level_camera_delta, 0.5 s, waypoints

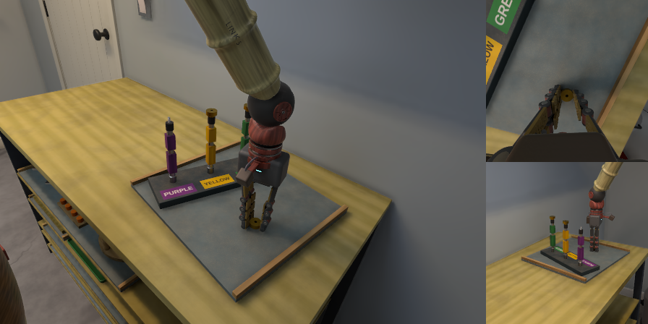R 66 464 479, 1 100 -1, 90 -1 -44, 26. Base. Camera 496, 4 54 84, 100 -8 0

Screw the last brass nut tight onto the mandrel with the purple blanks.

R435394540501446500494 B500500500
